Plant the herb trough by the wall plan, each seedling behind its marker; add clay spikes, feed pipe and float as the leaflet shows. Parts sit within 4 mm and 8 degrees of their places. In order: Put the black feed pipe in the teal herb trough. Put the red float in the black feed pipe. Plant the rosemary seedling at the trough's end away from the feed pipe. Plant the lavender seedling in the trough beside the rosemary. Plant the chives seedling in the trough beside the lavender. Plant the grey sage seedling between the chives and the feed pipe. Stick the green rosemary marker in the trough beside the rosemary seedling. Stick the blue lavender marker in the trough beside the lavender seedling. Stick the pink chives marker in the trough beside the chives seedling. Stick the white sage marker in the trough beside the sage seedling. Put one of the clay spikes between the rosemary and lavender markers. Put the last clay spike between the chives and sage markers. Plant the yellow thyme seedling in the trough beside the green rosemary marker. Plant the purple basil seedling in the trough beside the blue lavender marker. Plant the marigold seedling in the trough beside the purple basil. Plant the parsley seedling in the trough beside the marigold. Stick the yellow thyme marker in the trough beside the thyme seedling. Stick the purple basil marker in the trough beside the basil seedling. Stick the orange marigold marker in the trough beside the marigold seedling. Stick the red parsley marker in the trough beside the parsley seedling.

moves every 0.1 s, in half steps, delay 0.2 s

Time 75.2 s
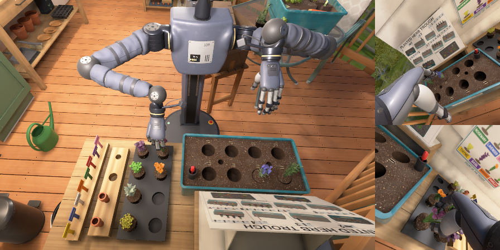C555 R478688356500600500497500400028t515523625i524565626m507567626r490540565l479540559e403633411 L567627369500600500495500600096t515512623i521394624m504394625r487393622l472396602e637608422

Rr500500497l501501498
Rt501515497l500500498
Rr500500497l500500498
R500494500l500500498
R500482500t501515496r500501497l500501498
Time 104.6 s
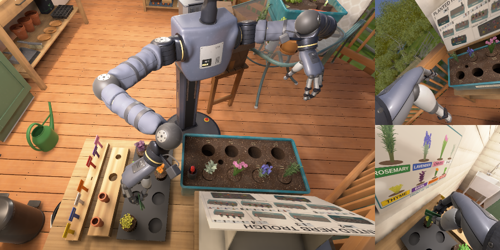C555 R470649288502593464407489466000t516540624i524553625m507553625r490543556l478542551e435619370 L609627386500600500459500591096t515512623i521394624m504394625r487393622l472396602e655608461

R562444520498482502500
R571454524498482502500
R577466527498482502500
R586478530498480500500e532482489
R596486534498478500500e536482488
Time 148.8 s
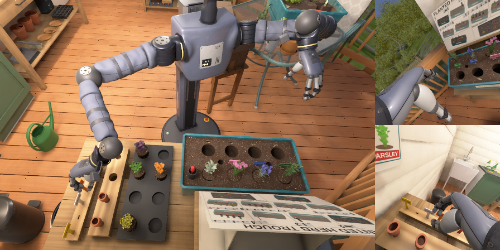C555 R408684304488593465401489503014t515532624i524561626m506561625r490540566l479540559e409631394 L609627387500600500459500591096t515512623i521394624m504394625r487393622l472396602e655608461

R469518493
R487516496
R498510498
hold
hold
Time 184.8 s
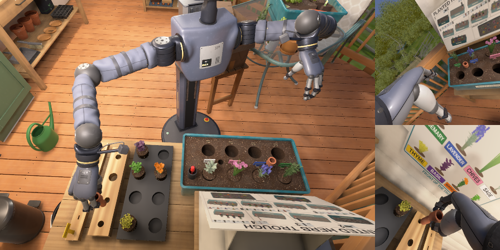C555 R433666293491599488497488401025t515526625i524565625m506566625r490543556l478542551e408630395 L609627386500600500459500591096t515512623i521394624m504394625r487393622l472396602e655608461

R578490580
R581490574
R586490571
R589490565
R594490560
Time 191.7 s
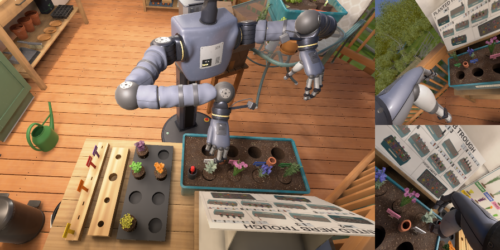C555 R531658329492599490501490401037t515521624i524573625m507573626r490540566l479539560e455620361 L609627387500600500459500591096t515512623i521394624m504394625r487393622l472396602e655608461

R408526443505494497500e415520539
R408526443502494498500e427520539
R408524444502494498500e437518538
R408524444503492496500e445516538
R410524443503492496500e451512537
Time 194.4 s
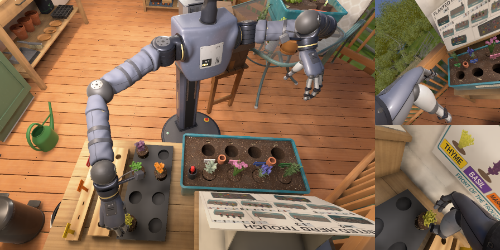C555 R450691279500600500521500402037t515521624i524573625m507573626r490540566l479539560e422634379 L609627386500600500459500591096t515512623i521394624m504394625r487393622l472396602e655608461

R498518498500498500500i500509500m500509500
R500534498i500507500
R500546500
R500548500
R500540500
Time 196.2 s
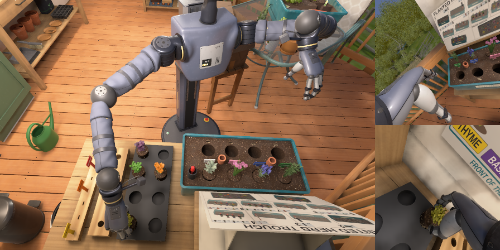C555 R450705279500600500521500402045t515517624i524577625m507577626r490540566l479539560e424639377 L609627387500600500459500591096t515512623i521394624m504394625r487393622l472396602e655608461

Ri500495500m500494500
Rt500504500i500495500m500494500
Rt500504500i500495500m500494500
Rt500504500i500495500m500494500
Rt500499500i500494500m500494500
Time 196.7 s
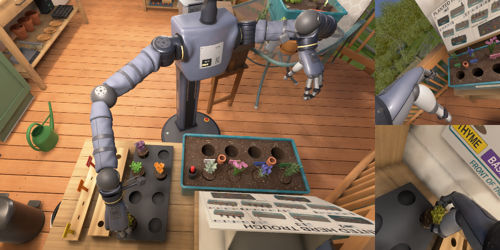C555 R450705279500600500521500402031t515522624i524569625m507568626r490540566l479539560e424639377 L609627387500600500459500591096t515512623i521394624m504394625r487393622l472396602e655608461

Rt500499500i499500500m500494500
Rt501506499i499498499m500498499
Rt501516497i499496499m499497498r500500498l500500498
Rt502522494i499491497m499494496r500500497
Rt501520494i499490497m499491495l501500497
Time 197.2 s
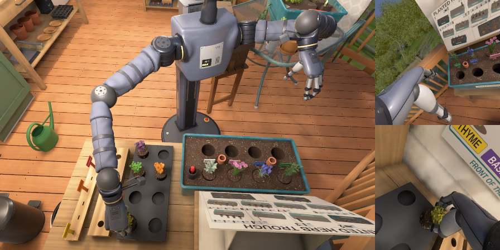C555 R450705278500600500521500402027t515523624i523566625m507563626r490540566l479539560e424639377 L609627386500600500459500591096t515512623i521394624m504394625r487393622l472396602e655608461

Rt501517496i499489497m500490496r500500497
Rt501514497m500492497r500500497l501500497
Ri498489498
Rr500500497l500500498
Rl500500498
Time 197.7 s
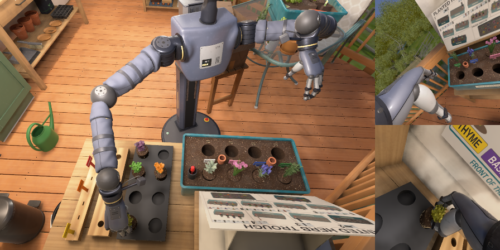C555 R450705279500600500521500402019t515529623i524566625m506561625r490540561l479539555e424639377 L609627386500600500459500591096t515512623i521394624m504394625r487393622l472396602e655608461

hold
R504498499r500501498l500501498
hold
R502498500
Rr500501498l500501499
hold
R502496500
R502484500i498488497r499502499l500501499
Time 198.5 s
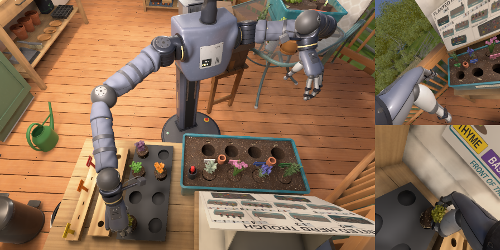C555 R450705278500600500521500402019t515529623i524566625m506561625r490541557l479541552e425639377 L609627386500600500459500591096t515512623i521394624m504394625r487393622l472396602e655608461

R502466500
R500442500 L502500502
R500420502
R501400506e487464508
R504388511500498500500
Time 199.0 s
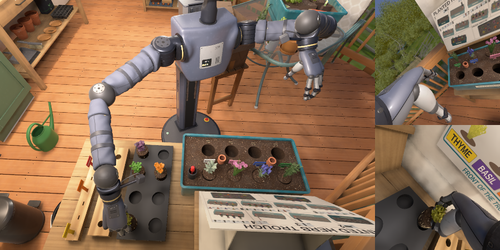C555 R450696278500600500522500402019t515529623i524566625m506561625r490543556l478542551e424637378 L609627386500600500459500591096t515512623i521394624m504394625r487393622l472396602e655608461

R512396524
R525416543502498500500
R540442563502496500500
R554460582500496500500
R564472591500496500500
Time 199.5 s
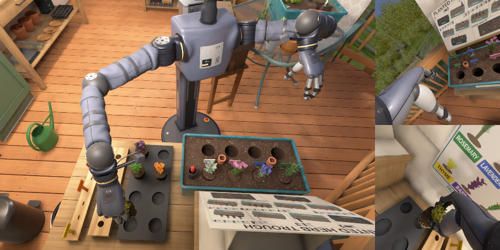C555 R455670285500600500523500403019t515529623i524566625m506561625r490543556l478542551e419629382 L609627387500600500459500591096t515512623i521394624m504394625r487393622l472396602e655608461

R571478597502496500500
R578478596502494498500 L500500500
R582478592
R587478589502496500500
R591476586502494500500e512488486
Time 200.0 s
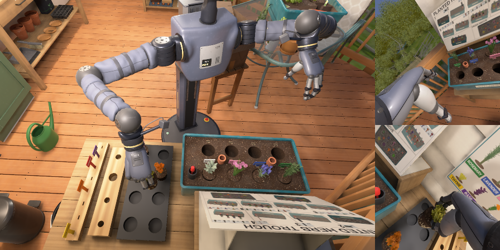C555 R473663310500600499527499404019t515529623i524566625m506561625r490543556l478542551e411629391 L609627387500600500459500591096t515512623i521394624m504394625r487393622l472396602e655608461

R594476580502494498500t500514497m500494497e520484475
R595476574502494498500e530484464
R596478568e542482454 L500500500
R598478560500496500500e553476448
R602476555500494500500e570474441
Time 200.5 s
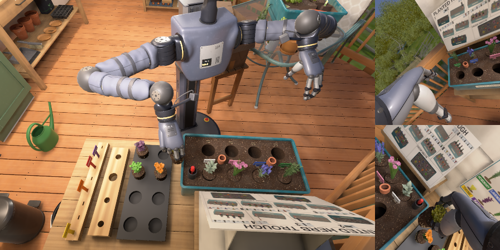C555 R495657331500600500531500405019t515529623i524566625m506561625r490543556l478542551e415626386 L609627387500600500459500591096t515512623i521394624m504394625r487393622l472396602e655608461

R609474552502494500500e585468437
R614474547502496500500e597464439
R615474541500496500500e606462446
R616474533500494500500e613468453
R617474527500494500500e615466464
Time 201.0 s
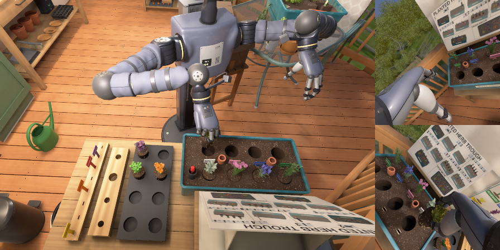C555 R527650346500600500535500406019t515529623i524565625m506561625r490543556l478542551e435618370 L609627386500600500459500591096t515512623i521394624m504394625r487393622l472396602e655608461

R616476521500496498500
R615476515500496498500
R616476509500494498500
R617476503500494500500
R618476499e612478512
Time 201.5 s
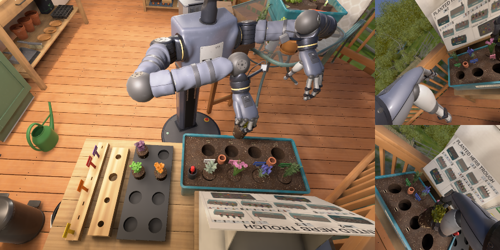C555 R556644352500600500539500408019t515529623i524565625m506561625r490543556l478542551e467609361 L609627387500600500459500591096t515512623i521394624m504394625r487393622l472396602e655608461

R618478495498496498500e610480520
R617478489498494498500e605486527
R612480484
R598494482498496498500
R580516483
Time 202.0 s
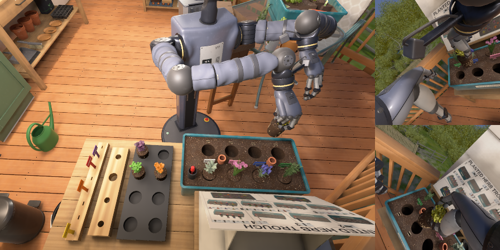C555 R588638352499600501543501410019t514529623i524565625m506561625r490543556l478542551e498604365 L609627387500600500459500591096t515512623i521394624m504394625r487393622l472396602e655608461

R555552487
R534582489498498498500
R515602492e506546489
R505606497
R500594498
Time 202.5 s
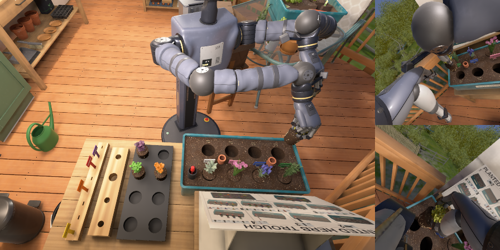C555 R609650348500600500545500411019t514528623i524565625m506561625r490543556l478542551e516611371 L609627387500600500459500591096t515512623i521394624m504394625r487393622l472396602e654608461

R498574500500500500500
R500550502
R500530502
R500514500
R498504500
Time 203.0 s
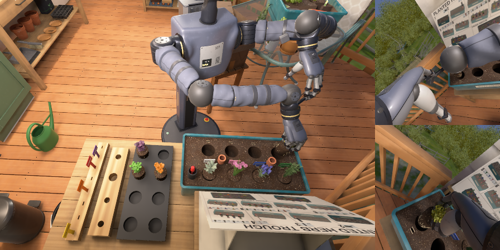C555 R609670348500600500545500411019t514528623i524565625m506561625r490543556l478542551e516622368 L609627386500600500459500591096t515512623i521394624m504394625r487393622l472396602e655608461

hold
R498498500
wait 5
R498500502
hold
hold
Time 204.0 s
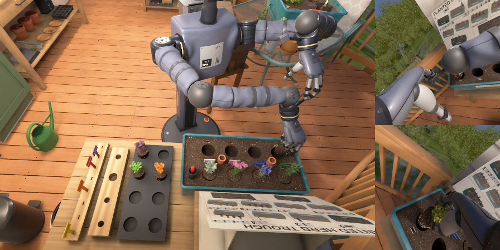C555 R609671348500600500545500411019t514528623i524565625m506561625r490543556l478542551e516623368 L609627387500600500459500591096t515512623i521394624m504394625r487393622l472396602e655608461

Rt500514497i498488496
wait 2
R498504502498500502500
R497508504496500501500
R497512504496500501500
R498516502495500503500
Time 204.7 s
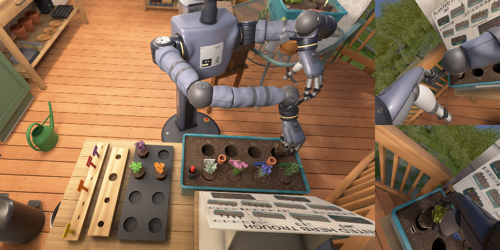C555 R608672348500600499545500411019t514529623i524565624m506561625r490543556l478542551e516623368 L609627387500600500459500591096t515512623i521394624m504394625r487393622l472396602e655608461

R500522502e506502503
R500528502
R500536500
R498546500
R498544500
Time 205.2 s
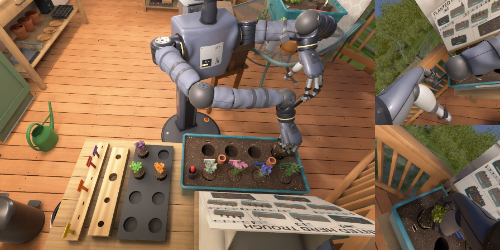C555 R608677349498600496545498411019t514529623i524565624m506561625r490543556l478542551e517624368 L609627387500600500459500591096t515512623i521394624m504394625r487393622l472396602e655608461

R500536500
R500524500
R500516500
R500506500498502500500
hold
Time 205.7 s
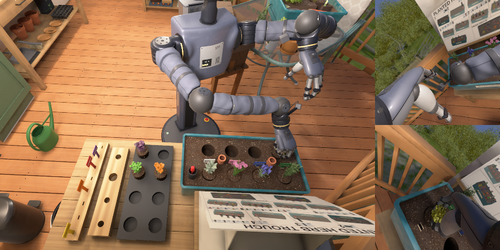C555 R608688348498600497545498411019t514529623i524565624m506561625r490543556l478542551e517630368 L609627386500600500459500591096t515512623i521394624m504394625r487393622l472396602e655608461

R500500500500500500500
hold
Rt500510498i498492498m500495498
Rt500504499i499497499m500498499
Rt500499500i500501500m500501500
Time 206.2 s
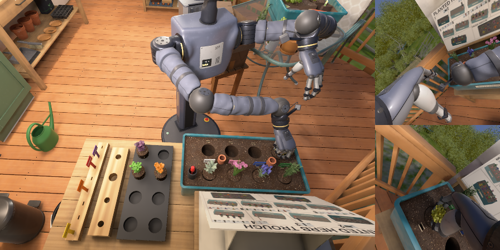C555 R608689348498600496545498411019t514529623i524565624m506561625r490543556l478542551e517631368 L609627387500600500459500591096t515512623i521394624m504394625r487393622l472396602e655608461

Rt500498500i500502500m500502500
R500502502t500497500i500503500m500503500
Rt500496500i500503500m500504500
Rt500485501i500512501m500518500r500498504l500498504
Rt501482502i500512501m500518500r500499504l500499503
Rt501482501m500512500r500498507l501498506
Rt501496500i500503500r500500504l500500503
R498498500t500502500r500500504l500500503
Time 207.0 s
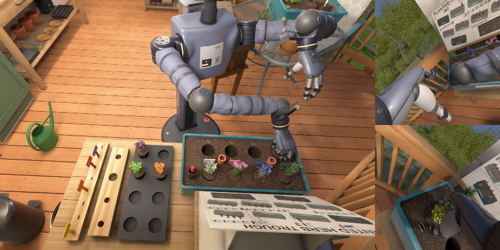C555 R608689348498600496545498411047t514515624i524577625m506577625r490542559l478541553e517631368 L609627387500600500459500591096t515512623i521394624m504394625r487393622l472396602e655608461

R498486500t500505500i500499500r500500502l500500502
R500472500r500500502
R500456500e500472500
R500440500r500500501l501500501e498460502
R500426500r500499501
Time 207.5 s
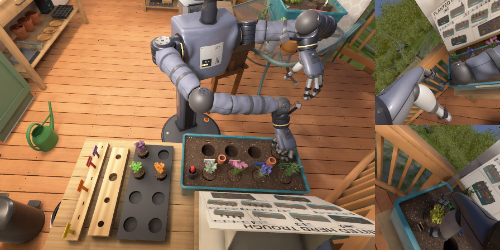C555 R608686348498600496545498411052t515513624i524580625m506581625r490541564l478540558e517630368 L609627386500600500459500591096t515512623i521394624m504394625r487393622l472396602e655608461

R500418500
R500404498r500499501l500499501
R498396500
R498394502e500442512
R494400501500498500500
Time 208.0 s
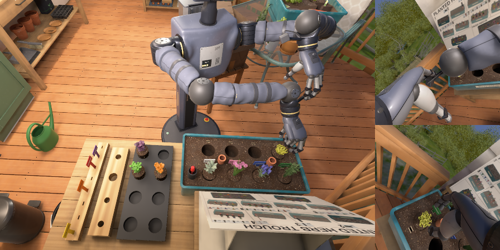C555 R608668348498600496545497411052t515513624i524580625m506581625r490540566l479540559e516619369 L609627386500600500459500591096t515512623i521394624m504394625r487393622l472396602e654608461

R481416503500496500500
R465434502500496500500
R447456502500494500500
R431480503502490500500
R415500502502488500500e408498467
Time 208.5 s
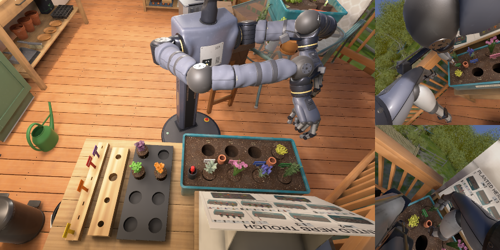C555 R604641349498600496547497412052t515513624i524580625m506581625r490540566l478539560e513606370 L610627387500600500459500591096t515512623i521394624m504394625r487393622l472396602e655608461

R404518505502486500500
R396528505502486500500
R394532505502484500500
R393532507502484500500
R393532507502484502500e385526498
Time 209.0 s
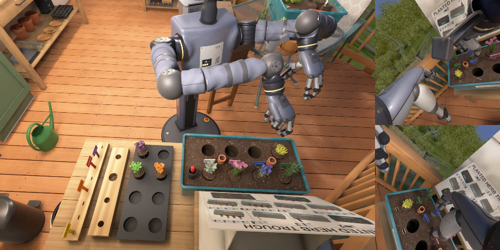C555 R581641350499600496556497417052t515513624i524580625m506581625r490540566l478539560e487608362 L609627387500600500459500591096t515512623i521394624m504394625r487393622l472396602e655608461

R395534507502484502500e385526508
R393534507502484500500e384532518
R394532505502484500500e384534528
R394532505502486500500
R394532505502486500500
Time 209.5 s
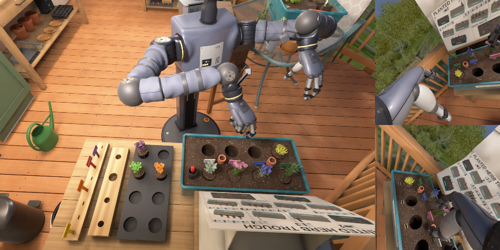C555 R552650352500600497568498427052t515513624i524580625m506581625r490540566l478539560e455616362 L609627387500600500459500591096t515512623i521394624m504394625r487393622l472396602e655608461

R395530507502484500500
R395530507502484500500
R395532507502484502500
R394532505502484502500
R394530505502484500500
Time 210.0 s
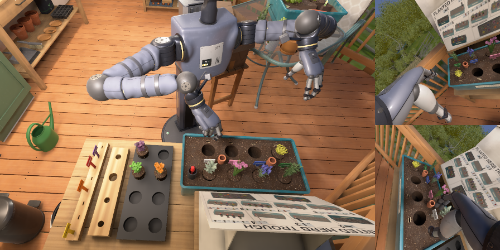C555 R522659353500600497578498438052t515513624i524580625m506581625r490540566l478539560e424626377 L609627386500600500459500591096t515512623i521394624m504394625r487393622l472396602e655608461

R396530505502484500500
R395532507502484500500
R394532505502484500500
R394532505502484500500e460504595
R396532505502484500500e470506586
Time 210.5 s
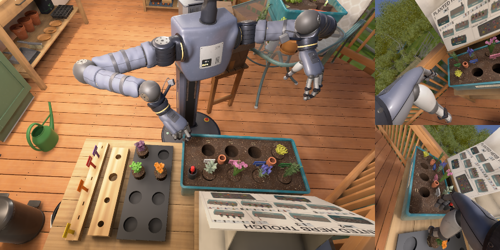C555 R493668355500600499587499450052t515513624i524580625m506581625r490540566l478539560e402630404 L609627387500600500459500591096t515512623i521394624m504394625r487393622l472396602e655608461

R396530505500486502500e478506575
R402528504500488502500e488504563
R414526504502490500500e494506552
R430526505e498506536
R449524504500496502500
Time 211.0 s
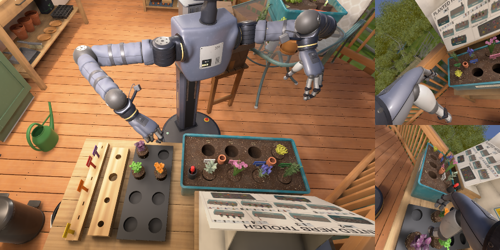C555 R465676357500600499592499462052t515513624i524580625m506581625r490540566l478539560e395631427 L609627387500600500459500591096t515512623i521394624m504394625r487393622l472396602e654608461

R469522501
R484518501
hold
R500502500
hold
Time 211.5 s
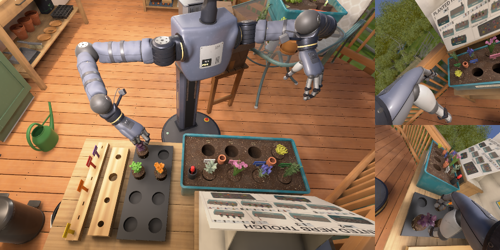C555 R453682358500600500594500465052t515513624i524580625m506581625r490540566l478539560e394632434 L609627387500600500459500591096t515512623i521394624m504394625r487393622l472396602e655608461

hold
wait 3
R502500498
hold
hold
hold
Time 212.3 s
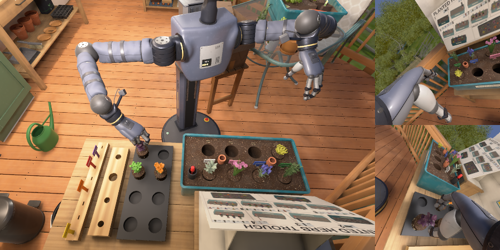C555 R453683357500600500594500465052t515513624i524580625m506581625r490540566l478539560e394632434 L609627387500600500459500591096t515512623i521394624m504394625r487393622l472396602e655608461

R500508500t500499500i500502500m501501500
R500520502
R500536502
R502546500
R502546500
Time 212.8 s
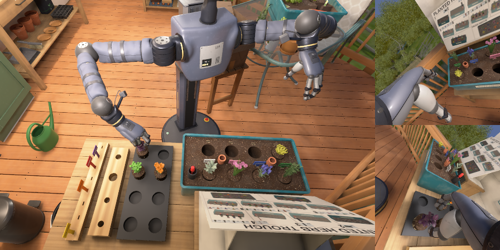C555 R453686357500600500594500465053t515513624i524581625m507581625r490540566l478539560e395632433 L609627387500600500459500591096t515512623i521394624m504394625r487393622l472396602e655608461

R500540500
R498528500
R500516500
R500508500
hold
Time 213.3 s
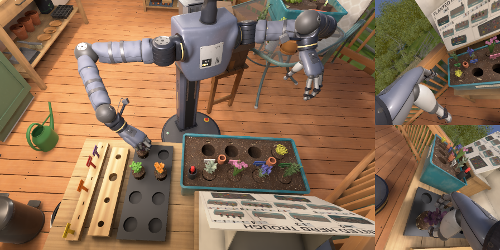C555 R453696357500600500594500465054t515513624i524581625m507581625r490540566l478539560e395631432 L609627386500600500459500591096t515512623i521394624m504394625r487393622l472396602e655608461

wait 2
Rt500506500i500495500m500495500
hold
Ri500495500
Rt500504500i500495500m500496500
Ri500495500m500496500
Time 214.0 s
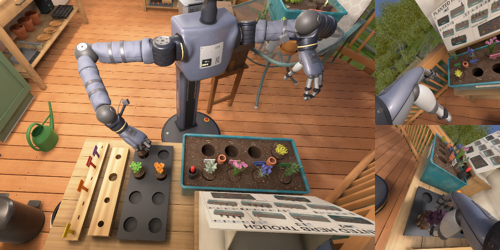C555 R453697357500600500594500465049t515515624i524579625m507579625r490540566l478539560e395631432 L609627387500600500459500591096t515512623i521394624m504394625r487393622l472396602e655608461

Rt500503500i500495500m500496500
Rt500503500i500495500m500496500
Rt500499500i500495500m500501500
Ri500495500
Ri500495500
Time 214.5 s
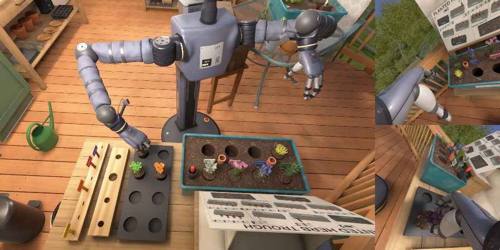C555 R453697357500600500594500465037t515520624i524571625m507573625r490540566l478539560e395631432 L609627387500600500459500591096t515512623i521394624m504394625r487393622l472396602e655608461

Rt500508499i499498499m499496499r500500499l501500499
Rt501514498i499497499m499493499r500500497l501500497
Rt501511498i499498499m500495499
Rt501510499i500496499m500495499r500500497l501500497
Rt501511498i499494498m500494498r500500497l501501497
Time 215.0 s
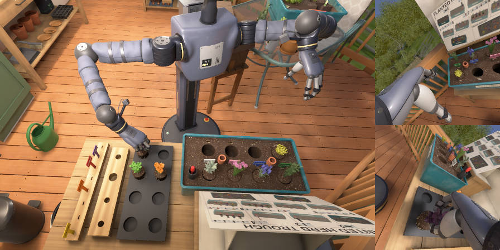C555 R453697357500600500594500465034t515521624i524568625m506573625r490540565l479539559e395631432 L609627387500600500459500591096t515512623i521394624m504394625r487393622l472396602e655608461

Rt501513497i499493498m500493498
Rr500500497l500500498
R502494500r500501497l500500498
R502482500t501513498l500500498
R500464500
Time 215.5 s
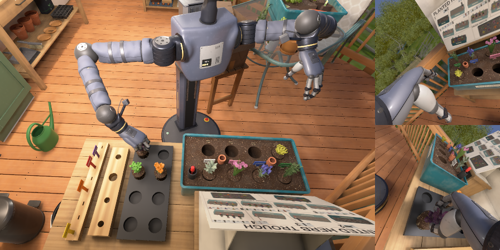C555 R453697357500600500594500465033t515522624i523568625m506573625r490540561l479540554e395631432 L609627387500600500459500591096t515512623i521394624m504394625r487393622l472396602e655608461

R500446500r500501498l500501498
R500428500t501514497e498506510
R500410500t501516496i499492498m500492498e499508504
R504402501t501518496m499491498r500501499l500501499e501504492
R512404500t501519495i499491498e500504486
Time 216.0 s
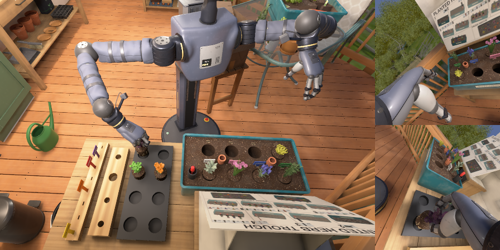C555 R453685357500600499594500465033t515522624i523568625m506572625r490541557l478541551e395631433 L609627387500600500459500591096t515512623i521394624m504394625r487393622l472396602e655608461

R527414498r499501499
R547426498m500490497r499501499
R570444495
R588466494
R600482494
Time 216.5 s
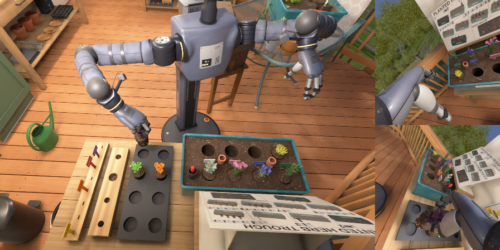C555 R459661357500600499594500465033t515522624i523568625m506573625r490542556l478542551e395632428 L609627387500600500459500591096t515512623i521394624m504394625r487393622l472396602e655608461

R607492493
R608496493500500498500
R608498493
R608498493
R608498493
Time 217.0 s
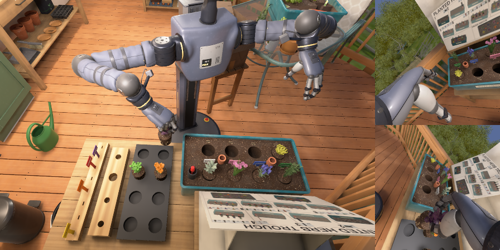C555 R486656355500600500594500465033t515522624i524568625m506573625r490543556l478542550e401629407 L609627387500600500459500591096t515512623i521394624m504394625r487393622l472396602e655608461

R610498494e567488414
R610496494
R608496493
R608498493
R608498493
